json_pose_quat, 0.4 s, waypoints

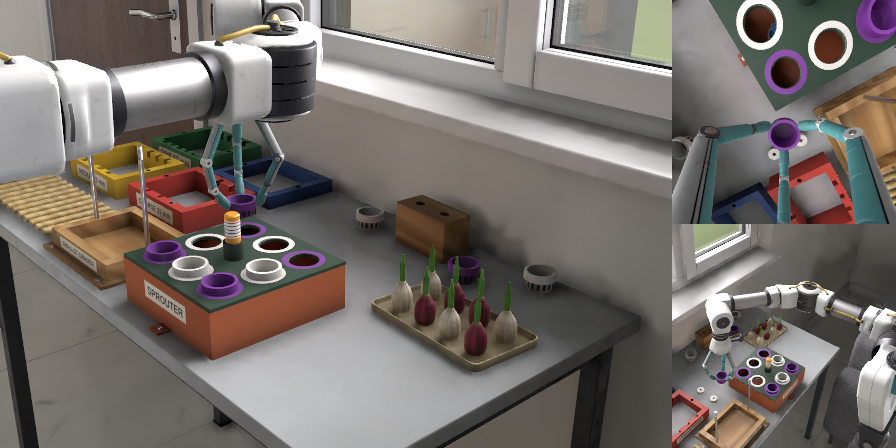R 608 140 94, 0 1 -100, -53 85 1, 45, tips 0 -29 199, 26 15 199, -25 15 199. Base. Camera -128 -1004 605, 59 72 -38, 78 -63 0
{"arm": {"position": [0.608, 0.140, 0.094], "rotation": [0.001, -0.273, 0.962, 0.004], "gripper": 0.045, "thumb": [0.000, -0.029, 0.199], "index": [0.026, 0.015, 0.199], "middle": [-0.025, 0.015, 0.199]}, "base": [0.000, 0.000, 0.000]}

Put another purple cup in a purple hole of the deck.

{"arm": {"position": [0.592, 0.060, 0.158], "rotation": [0.001, -0.348, 0.938, 0.002], "gripper": 0.031, "thumb": [0.000, -0.021, 0.198], "index": [0.016, 0.009, 0.197], "middle": [-0.014, 0.008, 0.196]}}
